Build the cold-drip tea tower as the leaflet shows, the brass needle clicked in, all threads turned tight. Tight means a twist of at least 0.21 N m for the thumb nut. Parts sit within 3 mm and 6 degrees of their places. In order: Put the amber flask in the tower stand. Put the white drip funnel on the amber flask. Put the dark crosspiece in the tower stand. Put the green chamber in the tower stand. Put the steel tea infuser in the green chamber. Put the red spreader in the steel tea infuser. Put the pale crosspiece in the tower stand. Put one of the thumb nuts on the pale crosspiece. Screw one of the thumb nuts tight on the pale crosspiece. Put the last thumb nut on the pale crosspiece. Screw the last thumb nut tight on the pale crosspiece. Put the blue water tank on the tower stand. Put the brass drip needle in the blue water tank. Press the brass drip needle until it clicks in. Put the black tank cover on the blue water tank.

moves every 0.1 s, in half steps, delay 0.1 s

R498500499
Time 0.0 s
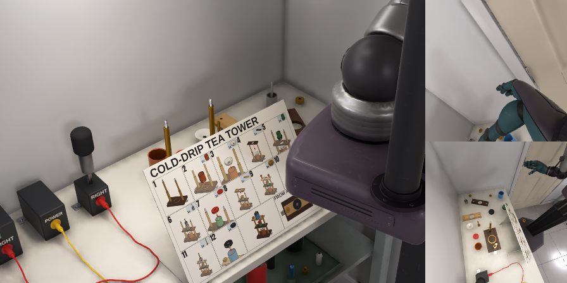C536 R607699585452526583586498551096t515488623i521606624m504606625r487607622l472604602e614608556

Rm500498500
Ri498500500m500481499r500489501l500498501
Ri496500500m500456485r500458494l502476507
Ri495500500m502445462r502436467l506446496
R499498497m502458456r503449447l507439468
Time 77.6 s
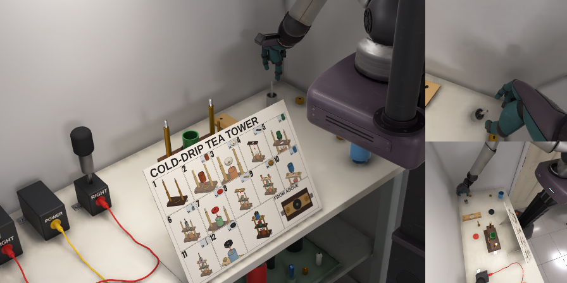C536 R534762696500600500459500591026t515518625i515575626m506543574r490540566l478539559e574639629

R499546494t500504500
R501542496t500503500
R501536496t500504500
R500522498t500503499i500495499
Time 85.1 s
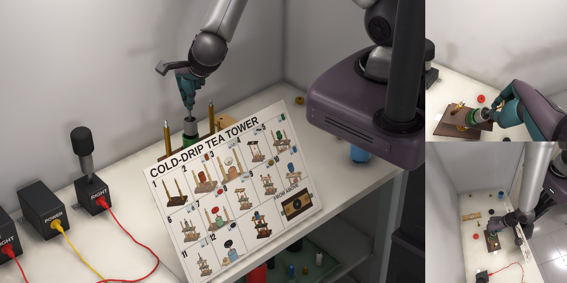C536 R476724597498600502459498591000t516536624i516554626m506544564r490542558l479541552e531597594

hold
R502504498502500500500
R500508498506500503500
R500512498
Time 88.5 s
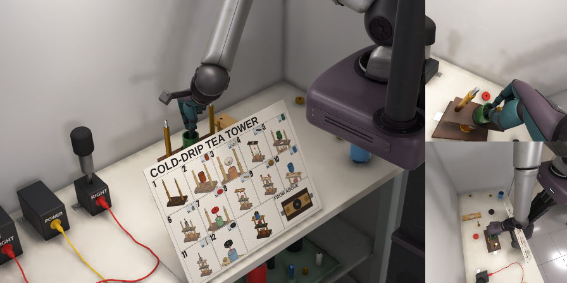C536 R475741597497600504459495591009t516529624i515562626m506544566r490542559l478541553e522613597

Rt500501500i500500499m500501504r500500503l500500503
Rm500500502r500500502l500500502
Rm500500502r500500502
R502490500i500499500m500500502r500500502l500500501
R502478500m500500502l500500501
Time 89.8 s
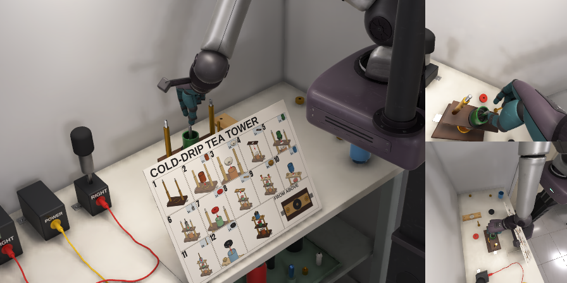C536 R475733597497600504459495591012t516528624i515566625m507543574r490540566l479539559e525606595

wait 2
R501492514500496502500t499488500i500512500
R500486533497494504500t499477500i500523500
R500484553493490505500
R502490567491488504500i500512500
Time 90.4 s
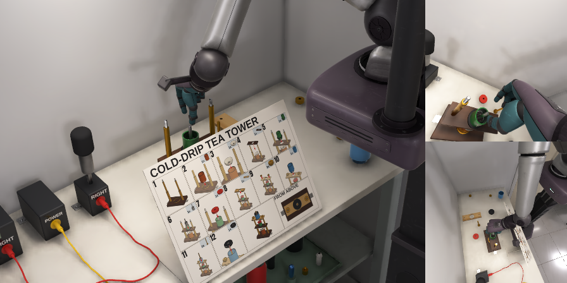C536 R475732599496600504458495590034t515513625i515582626m507544574r490540566l479539559e528604597

R500504577491486506500
R495520580490486508500e545524553
R493544584490486510500
R490566588488486510500
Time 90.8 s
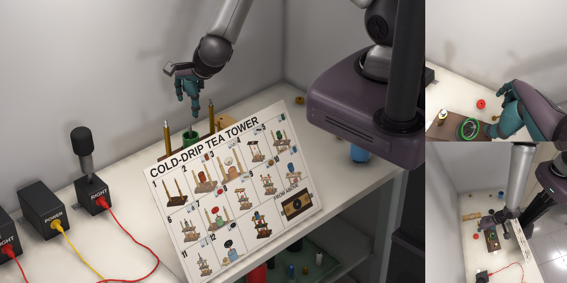C536 R474733611493600498451498587046t515505624i515589626m507544574r490540566l479539559e535606604

R494586588488484512500
R496600587488484512500
R500610579489484514500
R500618567489486514500e558648570
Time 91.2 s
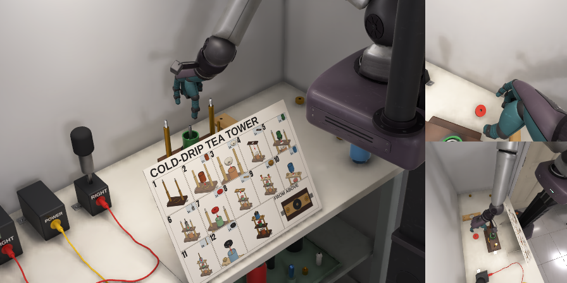C536 R472746624488599490444501583046t515505624i515589626m507544574r490540566l479539559e541621616

R497624550492488513500e557658557
R495626536494490513500
R492618521496492511500
R492608509496494509500
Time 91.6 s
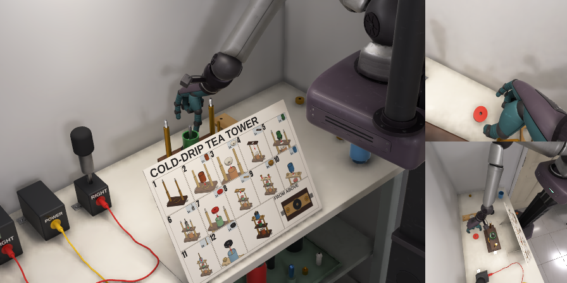C536 R471766632482597484438501579046t515505624i515589626m507544574r490540566l479539559e549645623

R492586501
R494568497499500504500
R497542495
hold
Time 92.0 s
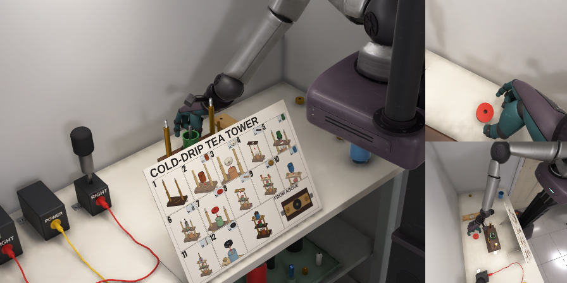C536 R470779633479596483437500577046t515505624i515589626m507544574r490540566l479539559e551659623

R500508498500500502500
hold
hold
hold
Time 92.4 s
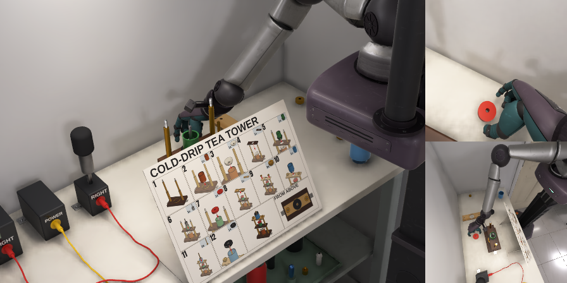C536 R469781633479596483437500578046t515505624i515589626m507544574r490540566l479539559e551661623

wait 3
R500498498
hold
R498498498
R500498498
hold
hold
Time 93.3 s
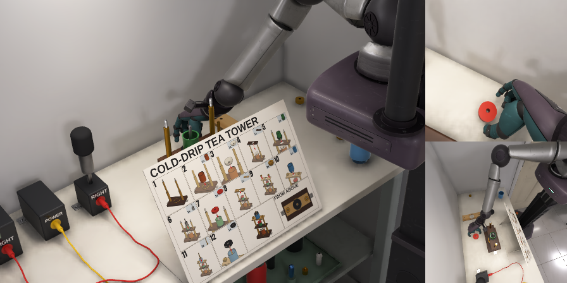C536 R469781633479596482437500578046t515505624i515589626m507544574r490540566l479539559e551661623

R497516495t500503500i500497500
R493530493t500505500m500500499r500500499l500500499
R490542490t500502500m500500501r500499500l501500500
R491540492t500504500i500497500m499500500r500500499l500500499
R495528493t500499500i500500499m500500501r500500501l500500501
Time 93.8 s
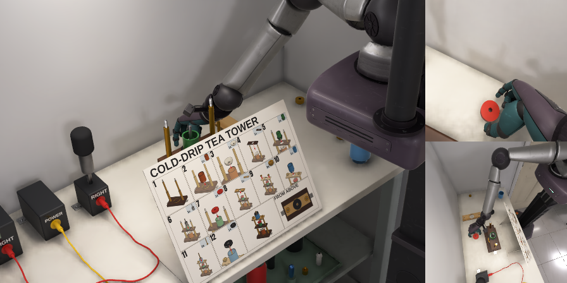C536 R468786632479596482437500577041t515508624i515586626m507544574r490540566l479539559e550666621

R499516496i500501500
Ri500501500
hold
Rr500500499
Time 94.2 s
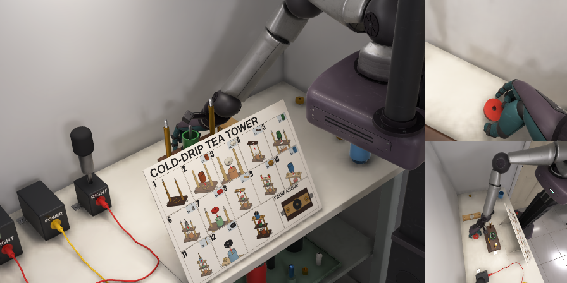C536 R467789631479596482437500578042t515508624i515586625m507544574r490540567l479539560e549668620

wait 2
Rt500511500i500488500
hold
Rt500511500i500494500
Rt500503500i500497500m500500499l500500499
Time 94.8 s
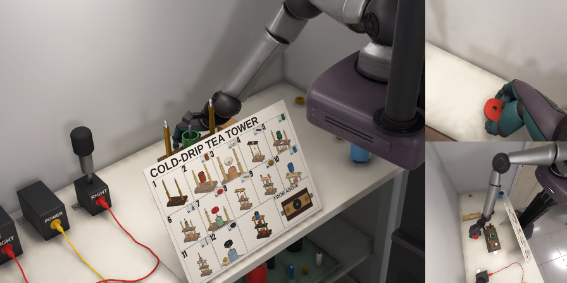C536 R467789631479596482437500578030t515516625i515576626m507544574r490540566l479539560e549668620

Rt501506499i501493499m500500497r500500498l500500497
Rt501508499i501488498r500500497l501500497
Rm500500497r500500497
Rt501512498i501488498m500500497r500500497l501501497
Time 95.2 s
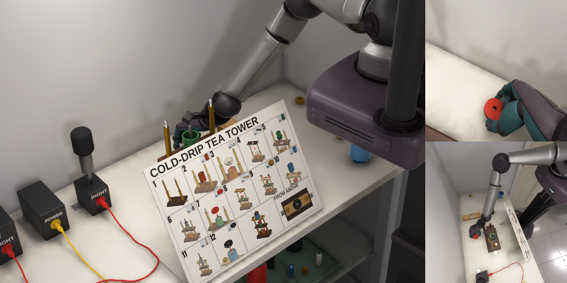C536 R467789631479596482437500578028t515516624i515575625m507544572r490540564l479539557e549668620

Rt501513498m500500497r500500497
Rm500500497r500500497
Rm500500497r500500497l500500498
hold
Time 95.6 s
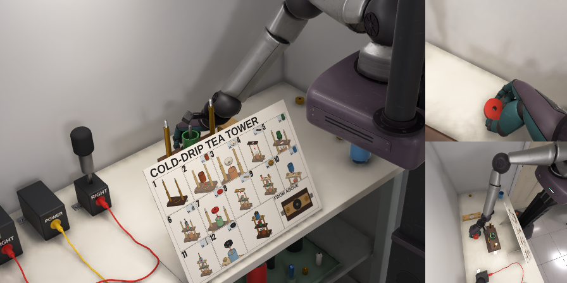C536 R467789631479596482437500578028t515517624i515575625m507544568r490540560l479540555e549668620

Rm500500497r500501497l500500498
R502488498
R502472498m500500497l500501498
R504446503500502500500
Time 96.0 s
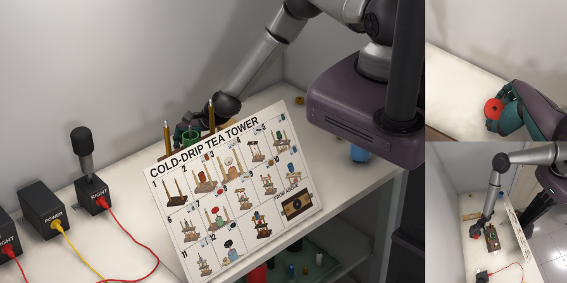C536 R467788631479596482437500578028t515517624i515575625m507544564r490541557l479540552e549667620

R505422507500504500500t500512498m500501498r499501499l500501499
R510398510498510500500
R514380511496518499500
R517368507494528497500r500502499l500501500
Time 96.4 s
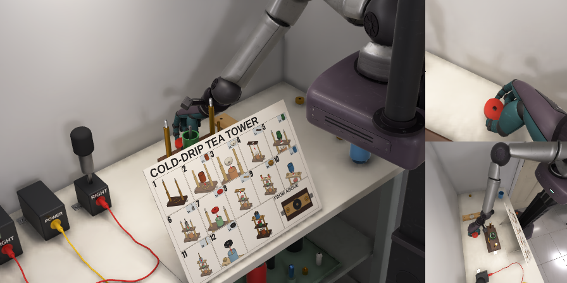C536 R468774632478596483441501580028t514517624i515575625m507545563r490542556l478541551e549652623

R516362493494536497500e480356488
R513364474496544497500
R510372455498550498500
R509382441501552496500
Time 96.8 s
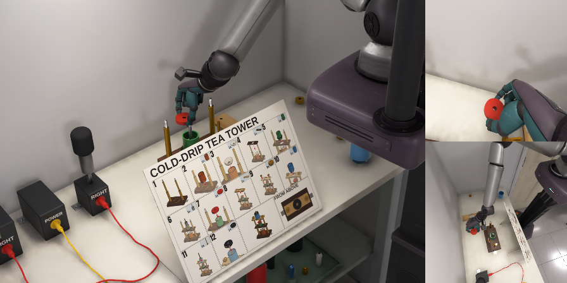C536 R470753630475596486459503591028t514517624i515575625m507545563r490543556l478542551e546630620

R507392430503552496500e460404452
R506400424503552496500e462420452
R505408418502554498500
R508418414502554498500
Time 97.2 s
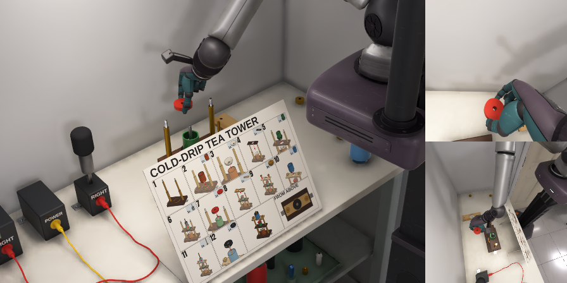C536 R470736620473596495487502599028t514517624i515575625m507545563r490543556l478542551e540616613

R512430413502552498500
R516448411502550498500
R518468412502548498500
R521492418502546500500
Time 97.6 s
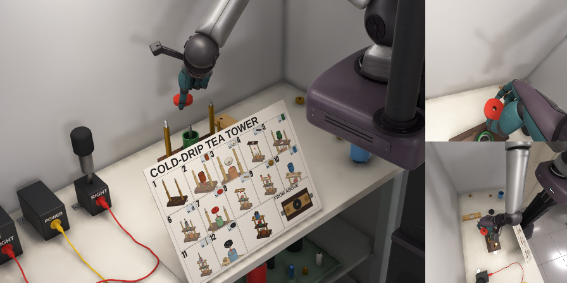C536 R472727607473596503515501599028t514517624i515575625m507545563r490543556l478542551e533611606

R521510429502540500500
R520524445502530500500
R515532464500520500500
R510532481
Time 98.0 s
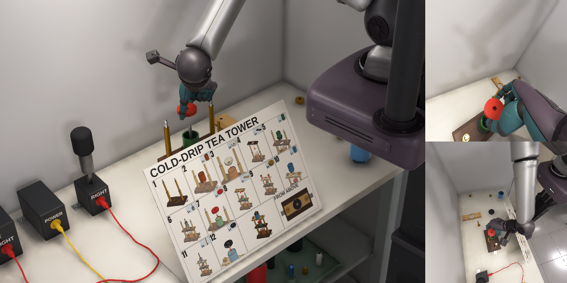C536 R475730597474596509533500594028t514517624i515575625m507545563r490543556l478542551e526615602

R508526491
R505518497500502502500
hold
hold
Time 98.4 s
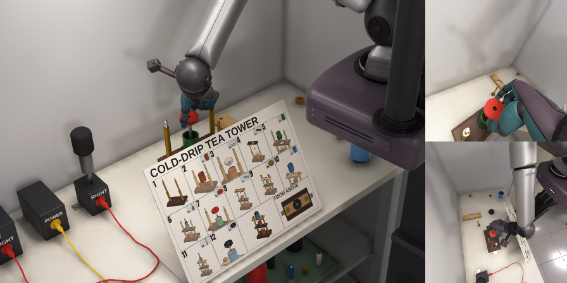C536 R476733596474596510535500594028t514517624i515575625m507545563r490543556l478542551e524618602

R502500498
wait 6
R504498501
hold
hold
R504502503
R504506503
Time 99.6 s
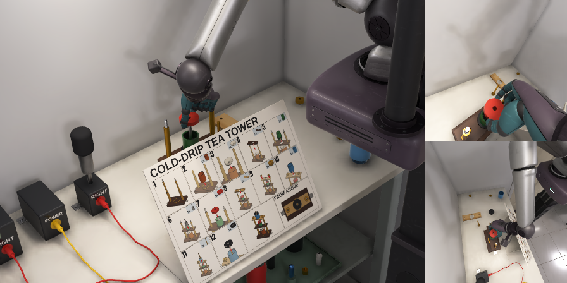C536 R476734596474596510535500594028t514517624i515575625m507545563r490543556l478542551e524618602

R504510501
R502510500
R502508498
R502508500
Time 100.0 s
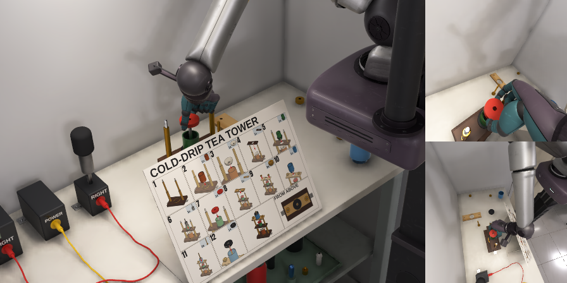C536 R476735596474596510535500594028t514517624i515575625m507545563r490543556l478542551e524619602

R504506501
R504506501
R504508499
R502510498
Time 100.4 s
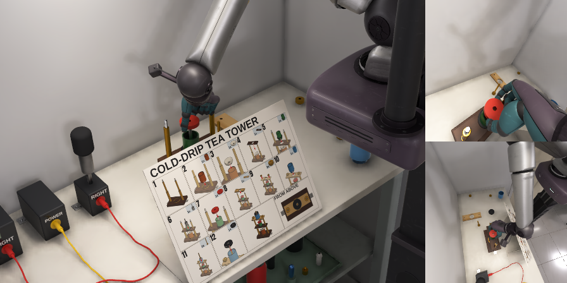C536 R476737596474596510535500594028t514517624i515575625m507545563r490543556l478542551e523620602

R502512498
R502512500
R502512500
R504512501
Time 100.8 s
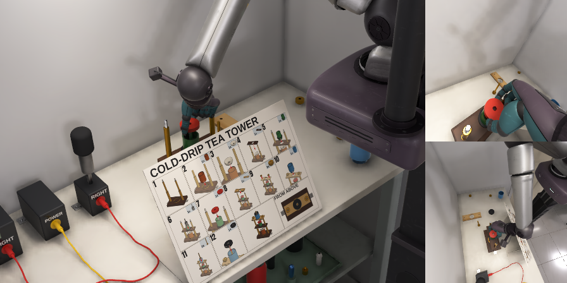C536 R476739596474596510535500594028t514517624i515575625m507545563r490543556l478542551e523622602

R504512501
R504514501
R502514500t502512498
R502514500
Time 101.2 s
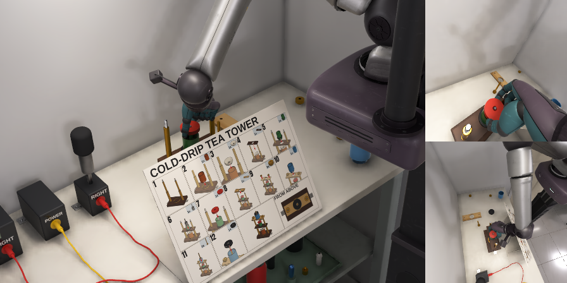C536 R476741596474596510535500594028t514517624i515575625m507545563r490543556l478542551e522624602

R502512500
R504512499
R504512501
R504514501
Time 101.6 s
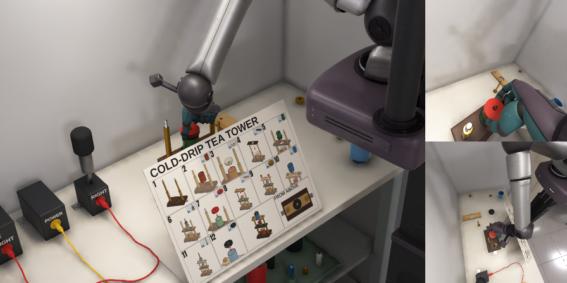C536 R476743596474596510535500594028t515517624i515575625m507545563r490543556l478542551e521626602

R502512502
hold
R502502500
hold
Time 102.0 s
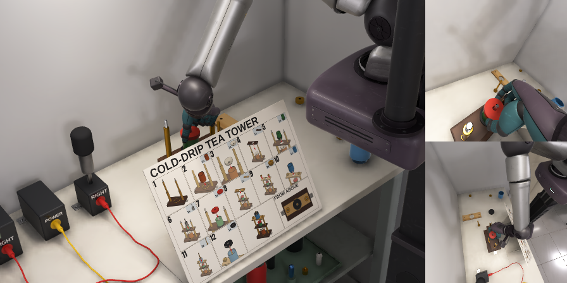C536 R476745597474596510535500594028t515517624i515575625m507545563r490543556l478542551e521627602

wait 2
Rt500507499i501493499
Rt500501500i500499500
Rt500498500i500502500
Rt500496500i500504500
Rt500493500i500508500m500500502r500499501l500499501
Rt500486500i500515500m500499506r500499502l500500503
Rm500498507r500498506l500499504
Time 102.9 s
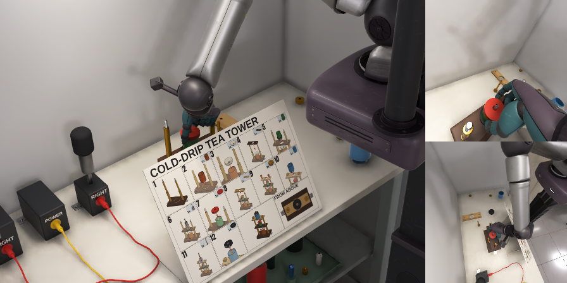C536 R476745597474596510535500594041t515509624i515585625m507544565r490542557l478542552e521627602

Rm500499507r500499504l501498506
Rt500498500i500502500m500500506r500498506l501498503
Rr500499505l500500502
Rl500500502
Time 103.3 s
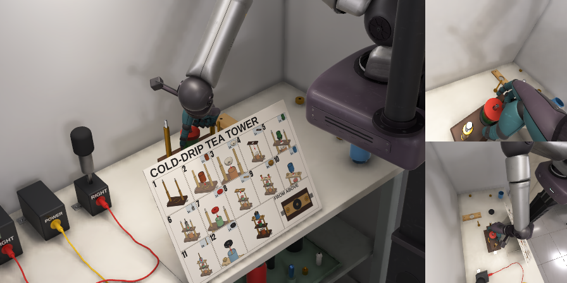C536 R476745597474596510535500594052t515501624i515593625m507543573r490540564l478540557e521627602

hold
R504492501r500500501e505500505
R504476499m500500501e509490506
R502456500500502500500
R502434502l501499501
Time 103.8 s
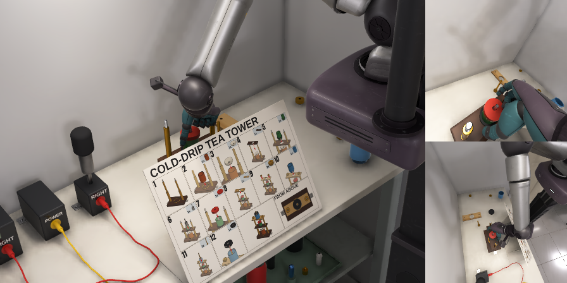C536 R476743596474596509535500594052t515501624i515593625m507543574r490540566l478540559e522625602

R501420508498504498500
R501418516499506496500
R505426529498508491500
R512442547498512491500
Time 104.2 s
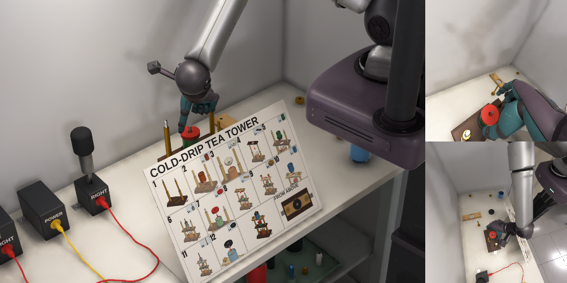C536 R476732598475596510538500593052t515501624i515592625m507543574r490540566l479539560e526616603

R521460563498514491500
R530478581496516491500
R538500590496518491500
R547522600496520491500
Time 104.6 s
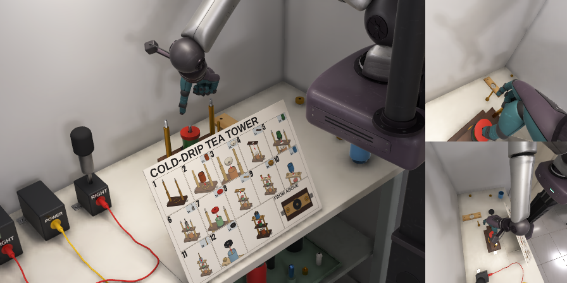C536 R479726608481598510544500590052t515501624i515592625m507543574r490540566l479539560e532612606

R550544603496522491500e533538541
R554562605494522491500
R556574606494524491500
R558580606494524491500
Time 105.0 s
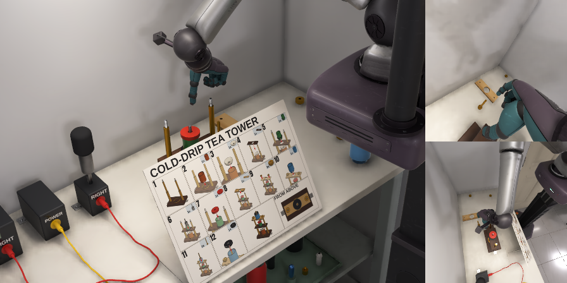C536 R486733624487599508554500584052t515501624i515592625m507543574r490540566l479539560e537619613

R556584604494524491500
R557588602493522493500
R557592598493522493500
R556596594493522493500
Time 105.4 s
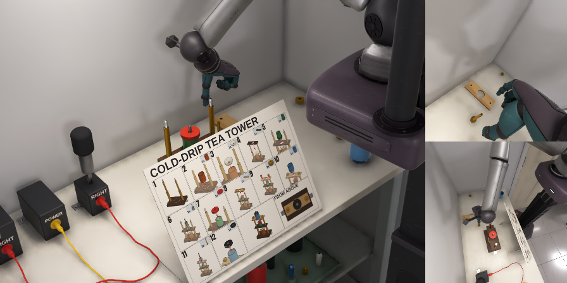C536 R495746641493600506565500576052t515501624i515592625m507543574r490540566l479539560e541630618

R553600589495522493500
R549606578495520493500
R545608565495518495500
R537606552495514495500
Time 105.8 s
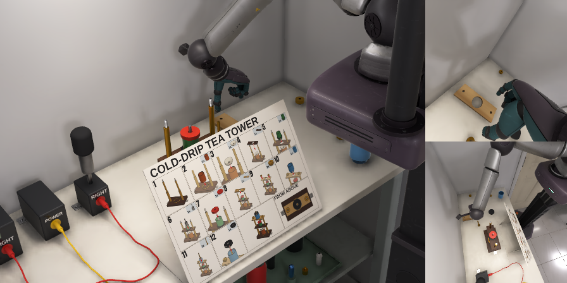C536 R503763654498600502573500568052t515501624i515592625m507543574r490540566l479539560e542647620

R530596536496512497500
R518580522
R512560510
R506536503
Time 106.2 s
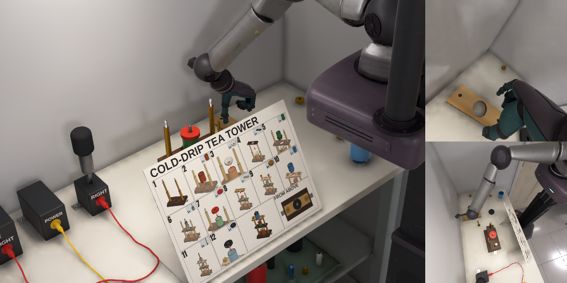C536 R507778660500600500577500563052t515501624i515592625m507543574r490540566l479539560e542661618

R504518501500500500500
hold
hold
hold
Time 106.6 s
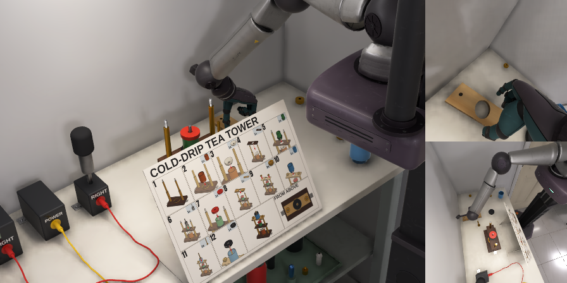C536 R508781661500600500578500563052t515501624i515592625m507543574r490540566l479539560e541663618

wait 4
R500498498
hold
hold
hold
Rt500497500i502503500m499500508
Rt500493500i505508500m498507527
Rt500489499i506510499m499533545
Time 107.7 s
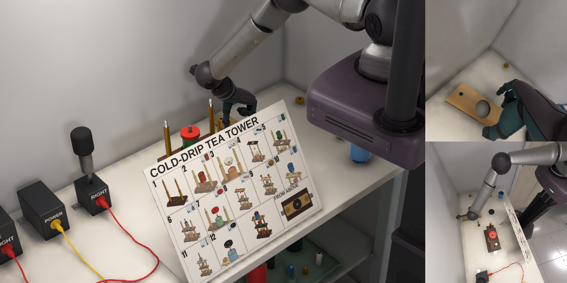C536 R507781661500600500577500563056t515498624i517596625m506543585r490540566l479539560e541663618

Rt500490499i507509499m500557541
Rt500493499i505506499m500548524
Rm502531504
Rm501514499
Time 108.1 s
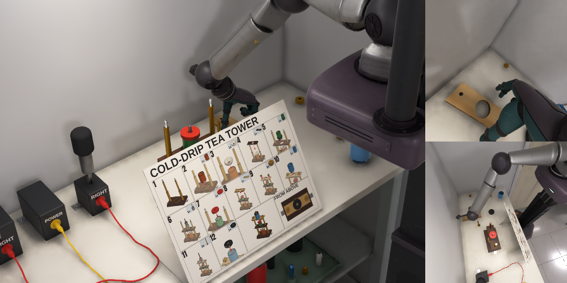C536 R508781661500600500577500563096t515488623i524606624m505598626r490540566l479539560e541663618

hold
hold
hold
R500518498t500514501i500491501m500490500
R500534498t500516501i500488501m500488500
